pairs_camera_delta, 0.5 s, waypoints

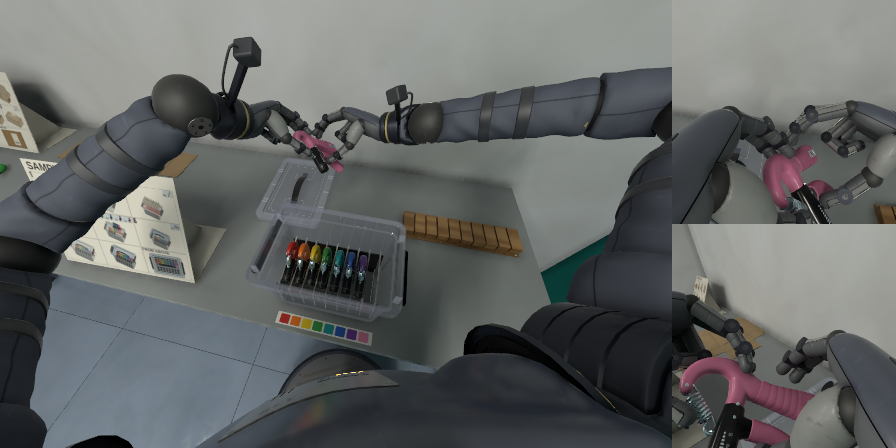R -25 -183 518, -78 50 39, -38 -86 33, 65, tips 15 6 124, 24 86 125, 6 86 125, -10 40 61, -22 40 56. L -65 -175 472, 68 35 64, 15 79 -59, 50, tips 15 -14 124, 24 -76 125, 6 -81 125, -10 -43 56, -22 -42 51. Base. Camera 618, 0 -59 -81

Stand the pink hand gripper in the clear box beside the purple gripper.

R: position x=+56 y=-34 z=-13 rotation rx=+3.1 ry=+1.3 rz=-6.4 grip=-1 thumb thumb_x=+0 thumb_y=+1 thumb_z=+0 index index_x=+0 index_y=+0 index_z=+0 middle middle_x=+0 middle_y=+1 middle_z=+0 ring ring_x=+0 ring_y=+0 ring_z=+3 little little_x=+1 little_y=+0 little_z=+3 | L: position x=+50 y=+46 z=-48 rotation rx=-3.6 ry=-6.8 rz=+13.5 grip=-15 thumb thumb_x=+2 thumb_y=-29 thumb_z=-7 index index_x=-2 index_y=+12 index_z=-2 middle middle_x=+1 middle_y=+18 middle_z=-4 ring ring_x=+0 ring_y=+0 ring_z=+0 little little_x=+0 little_y=+0 little_z=+0 | base forward=+0 left=+0 turn_left=+0.0
